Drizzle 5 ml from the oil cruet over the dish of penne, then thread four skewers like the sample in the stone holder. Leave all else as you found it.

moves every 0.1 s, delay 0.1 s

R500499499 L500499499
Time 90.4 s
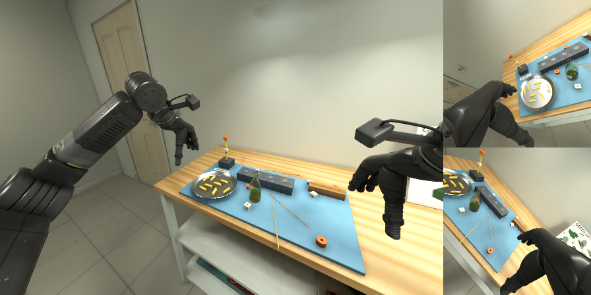C522 R573556309500600500527500596096t515488623i521606624m504606625r487607622l472604602e626537241 L472548362500600500473500404096t515512623i521394624m504394625r487393622l472396602e408544307 E517513

B501501497
B505504488
B510507475
B515511462
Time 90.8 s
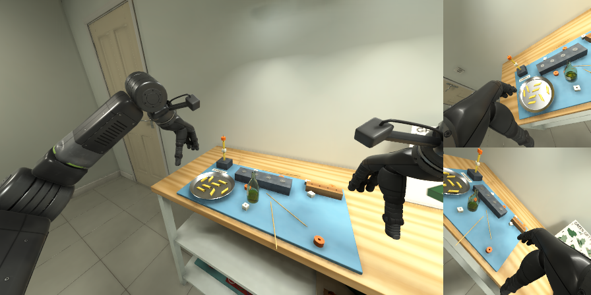C522 R574556309500600500528500596096t515488623i521606624m504606625r487607622l472604602e626537243 L472548362500600500472500404096t515512623i521394624m504394625r487393622l472396602e408544306 E517513

B520514451
B524516443
B527518435
B529520430
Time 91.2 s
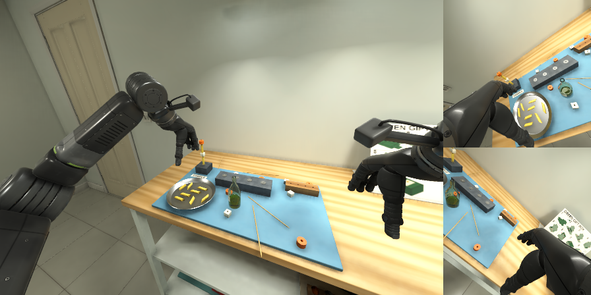C522 R574556309500600500528500596096t515488623i521606624m504606625r487607622l472604602e626537243 L472548362500600500472500404096t515512623i521394624m504394625r487393622l472396602e407544303 E517513

B531521425
B531521424
B531520424
B530519427
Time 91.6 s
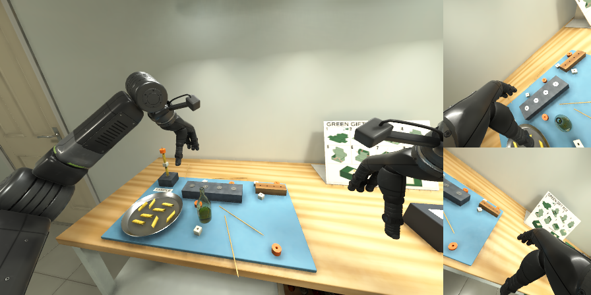C522 R574556309500600500528500596096t515488623i521606624m504606625r487607622l472604602e626537243 L472548362500600500473500404096t515512623i521394624m504394625r487393622l472396602e407544302 E517513

B528518433
B525517439
B522515446
B517512457
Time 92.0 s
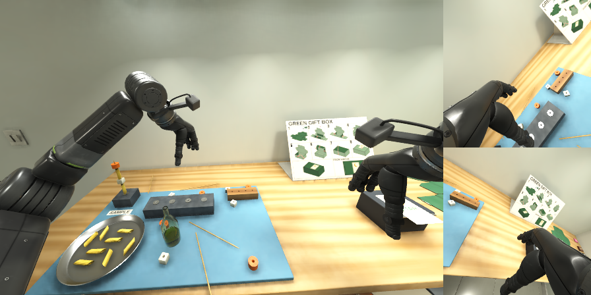C522 R573556308500600500527500596096t515488623i521606624m504606625r487607622l472604602e626537242 L472548361500600500472500404096t515512623i521394624m504394625r487393622l472396602e407544303 E517513

B512509469
B507506481
hold
hold
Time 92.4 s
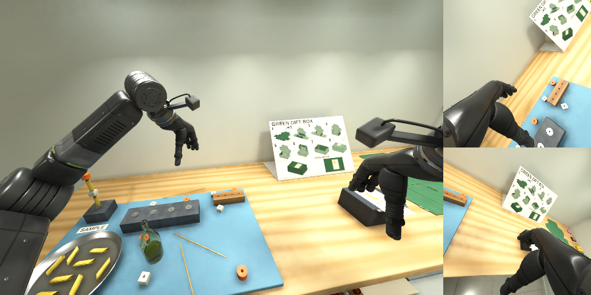C522 R573556308500600500527500596096t515488623i521606624m504606625r487607622l472604602e626537241 L472548361500600500473500404096t515512623i521394624m504394625r487393622l472396602e408544306 E517513

hold
hold
hold
hold
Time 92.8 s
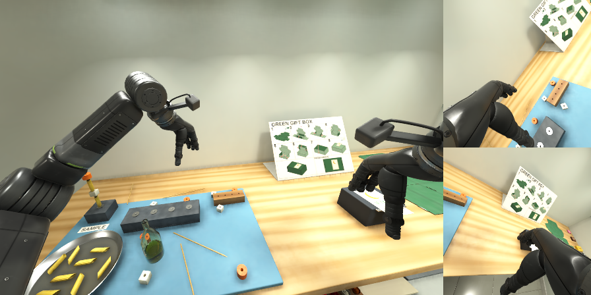C522 R574556309500600500528500596096t515488623i521606624m504606625r487607622l472604602e626537242 L472548362500600500473500404096t515512623i521394624m504394625r487393622l472396602e408544307 E517513

hold
hold
E500503
E502521
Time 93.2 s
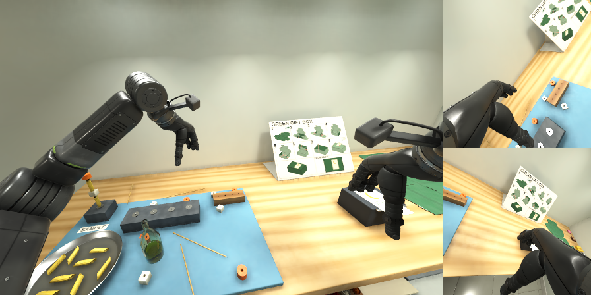C522 R573556309500600500527500596096t515488623i521606624m504606625r487607622l472604602e626537242 L472548362500600500472500404096t515512623i521394624m504394625r487393622l472396602e408544307 E517513

E505551
E509582
L500499499 E511598
E510593
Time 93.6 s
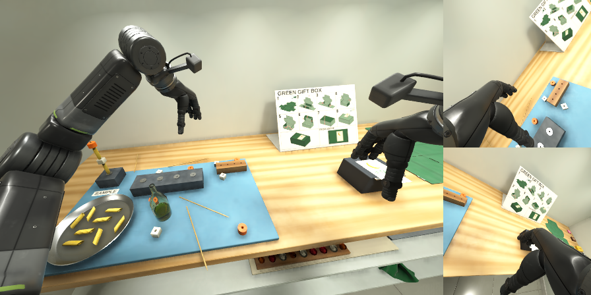C535 R576551308500600500530500595096t515488623i521606624m504606625r487607622l472604602e627532240 L476543364500600500470500405096t515512623i521394624m504394625r487393622l472396602e410539310 E518526

R500499499 E507568
hold
hold
hold
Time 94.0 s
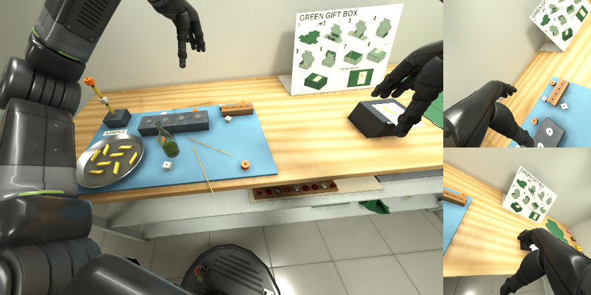C551 R578545309500600500533500594096t515488623i521606624m504606625r487607622l472604602e627527239 L480538368500600500467500406096t515512623i521394624m504394625r487393622l472396602e413534317 E520542

hold
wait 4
Li501500500r500511501l500502501
Li502500500m501500500r500542494l502524507
Li502500500m502500500r502563467l506554496
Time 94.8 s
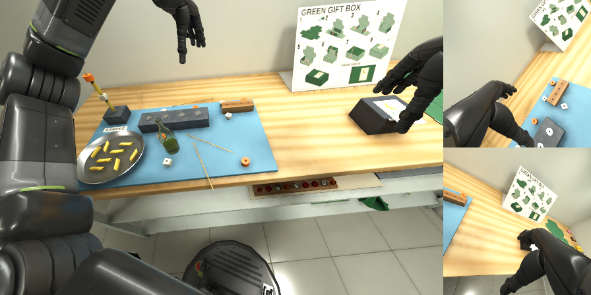C552 R578545309500600500533500594096t515488623i521606624m504606625r487607622l472604602e627527240 L480538368500600500467500406096t515512623i522395624m504394625r487400622l472398603e413533317 E520543

Lr503551448l507561468
Ll505539455
Ll501511465
Ll500499484
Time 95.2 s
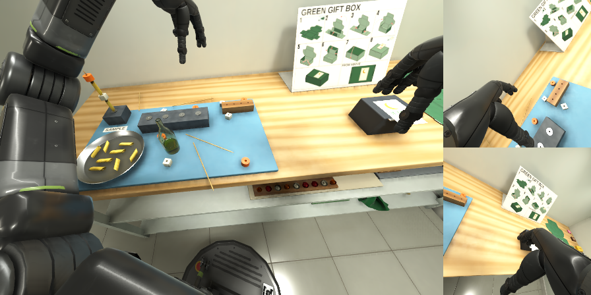C552 R578545309500600500533500594096t515488623i521606624m504606625r487607622l472604602e627527240 L480538368500600500467500406096t515512623i523394624m506394625r490460572l479463570e413533317 E520543

Li501502501r500499495l500499494
L495501492499500499500t500494501i501509501m500506500l501500497
L488504482498501496500t500489501i500514501m500512500
L479507472497502493500t500492501m500512500
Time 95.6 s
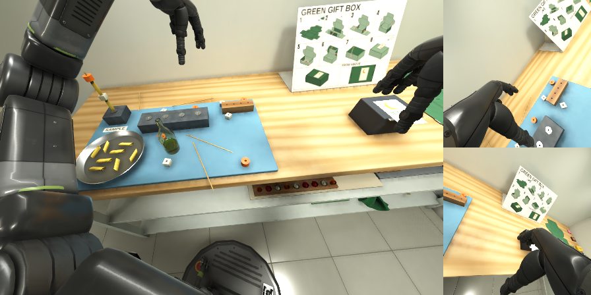C552 R578545309500600500533500594096t515488623i521606624m504606625r487607622l472604602e627527239 L479538366501600499467499406095t515509624i524401626m506397625r490460567l479461560e412534316 E520543

L472510464496502491500t500494500i500503500m500505500
L467514460494503489500t500498500
L465519458492504486500t500488501i500505500m500505500r500500498l500500498
L467522462491505484500t500497500i500501500m500503500r500500499l500500499
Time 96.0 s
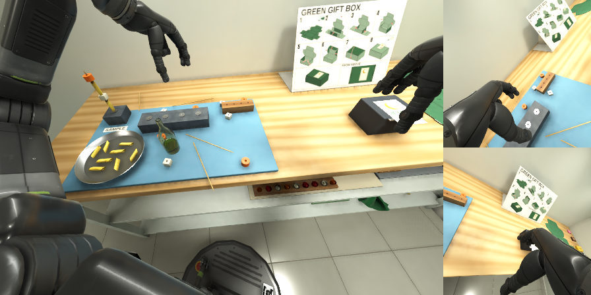C552 R578545309500600500533500594096t515488623i521606624m504606625r487607622l472604602e627527240 L468544351515599492463498407079t515501624i524407626m506405625r490460566l479461560e397541307 E520543

L470523467491505483500t500488501i500504501m500506500r500500499
L474524474490505483500t500503500i500498500m500499500r500500501l500500501
L478525481490505483500
L482526487490505482500t500506499
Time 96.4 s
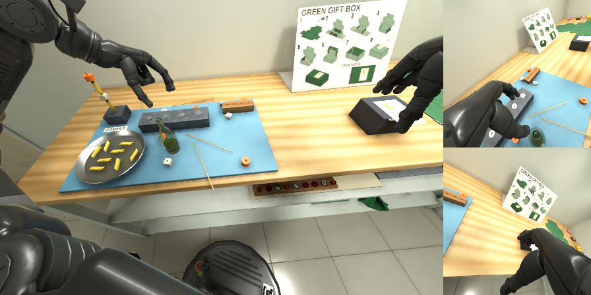C552 R579545310500600500533500594096t515488623i521606624m504606625r487607622l472604602e628527240 L457554338537590478456496410069t515494625i524410626m506409625r490460566l479461559e378548285 E520543

L484525492491505482500
L486525496491505483500
L488525497491504483500
L489525498491504483500
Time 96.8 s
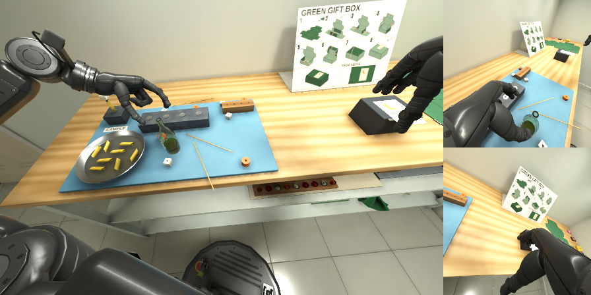C552 R579545310500600500533500594096t515488623i521606624m504606625r487607622l472604602e628527240 L451564335556575464449497414075t515498624i524409626m506408625r490460566l479461560e371547269 E520543

L489525498492504484500e498504494
L491521498493504487500
L494515498495503490500
L497509498497502494500
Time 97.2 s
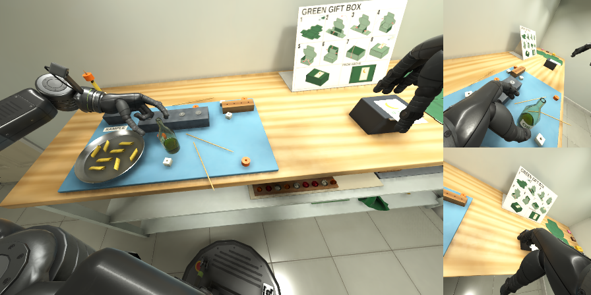C552 R579545310500600500533500594096t515488623i521606624m504606625r487607622l472604602e628527240 L447573334568557453444499417075t515498624i524409626m506408625r490460566l479461560e371548265 E520543

hold
hold
L501498499500500500500
hold
L502500498t500496500i500502500m500503500
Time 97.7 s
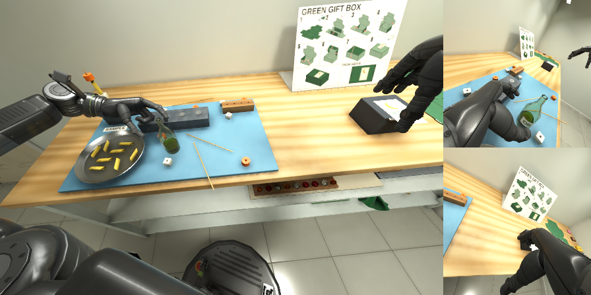C552 R579545310500600500533500594096t515488623i521606624m504606625r487607622l472604602e627527240 L447575334570553451443500418075t515498624i524409626m506408625r490460566l479461560e371548266 E520543

L507503494t500494500i500504500m500505500
L514507490
L519512486t500495500i500504500m500505500
L520514485t500495500i500504500m500505500
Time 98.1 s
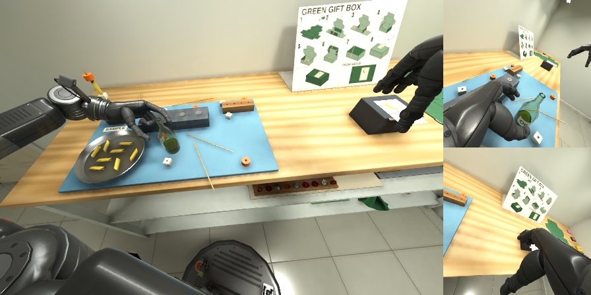C552 R579545310500600500533500594096t515488623i521606624m504606625r487607622l472604602e628527240 L450577331570553451443500418065t515493624i524412626m506412625r490460566l479461560e370548265 E520543

L518512487t500495500i500504500m500505500
L514508490t500495500i500504500m500505500
L507504494t500496500i500504500m501505500
Lt500496500i500505500m501505500
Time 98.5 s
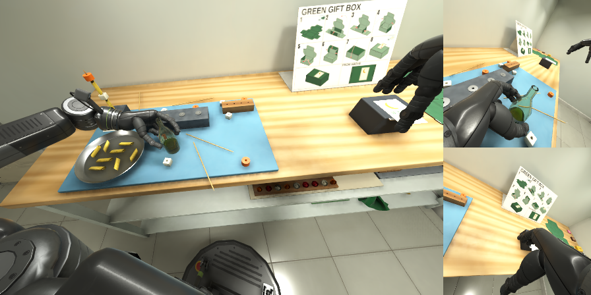C552 R579545310500600500533500594096t515488623i521606624m504606625r487607622l472604602e627527240 L457582326570553451443500418054t515487624i524417626m506419625r490460566l479461560e370547264 E520543

Lt500496500i500505500m500505500
Lt500496500i500505500m500505500
Lt500496500i500505500m500505500
Lt500501500i500506500m500500499
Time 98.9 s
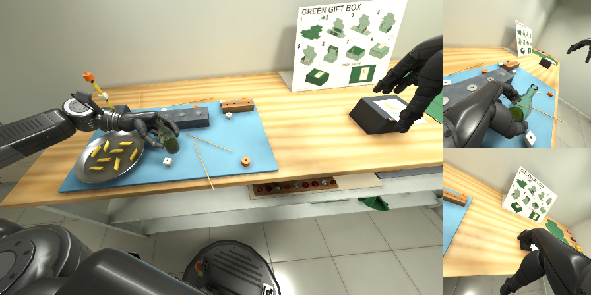C552 R579545310500600500533500594096t515488623i521606624m504606625r487607622l472604602e627527240 L457582326570553451443500418045t515484624i524423626m506424626r490460566l479461560e370547264 E520543

Li500506500m500499500
Lt500499500i500501500m500501500
Lt500489499i500503499m500506499r500500499l500500499
Lt501480497i499507498m500510498r500500497l501500497
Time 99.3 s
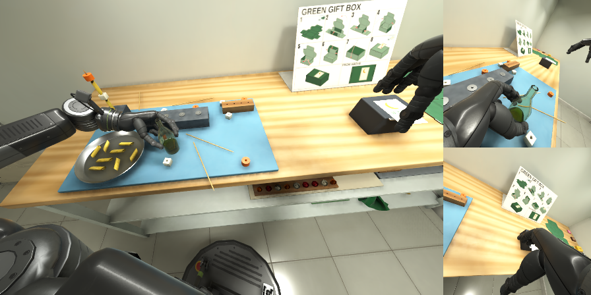C552 R579545310500600500533500594096t515488623i521606624m504606625r487607622l472604602e627527240 L457582326570553451443500418045t515485624i524427626m506424626r490460566l479461560e370547264 E520543

Lt502476495i499510498m499511497
Li499510498r500500497l501500497
Li499511498m499512497r500500497l501500497
Li499512498
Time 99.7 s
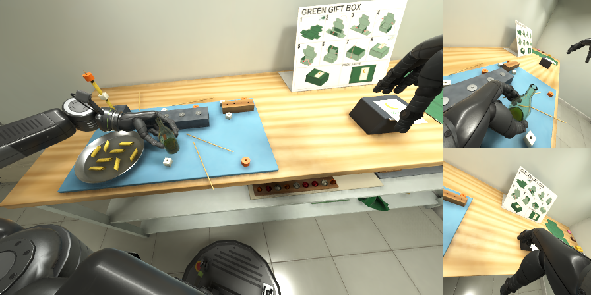C552 R579545310500600500533500594096t515488623i521606624m504606625r487607622l472604602e627527240 L457582326570553451443500418041t516482624i524427625m506425625r490460563l479461556e370547264 E520543

Lt501478495r500500497l500500498
L501496499r500500497l500500498
L501486500
L499475500502502500500r499499498l500499498
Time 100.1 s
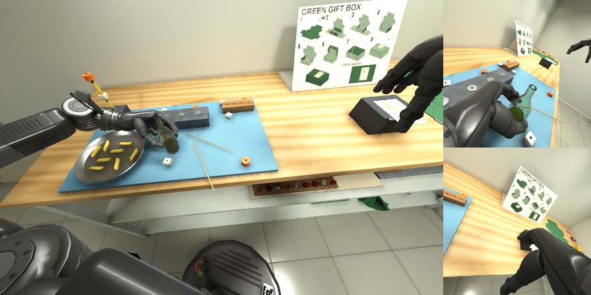C552 R579545310500600500533500594096t515488623i521606624m504606625r487607622l472604602e627527240 L457581326570553451443500418041t515482624i524428626m506426625r491460559l479461553e370547264 E520543

L494474502506506502500
L489479504509510504500
L487485506511513504500r500499498l500499499
L487490507512514504500
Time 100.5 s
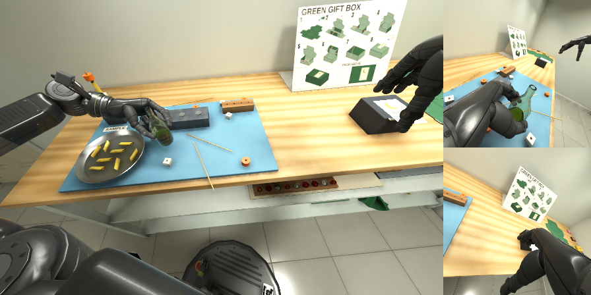C552 R579545310500600500533500594096t515488623i521606624m504606625r487607622l472604602e627527240 L453572328563560450435505424041t515482624i524428626m506426625r490459558l479460552e371547265 E520543

L486493507513515505500
L486493506513515505500r500498499l500499500
L486492505513514505500
L486493505513514505500
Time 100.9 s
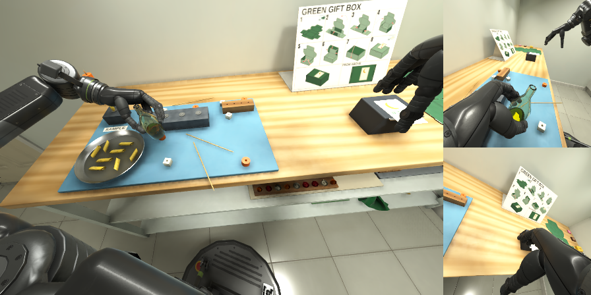C552 R579545310500600500533500594096t515488623i521606624m504606625r487607622l472604602e627527240 L447570331548573451420512441041t515482624i524428626m506426625r490458556l478459551e372549272 E520543

L485493505514514506500
L485494505513514506500
L484495505513514506500
L483497504513513506500
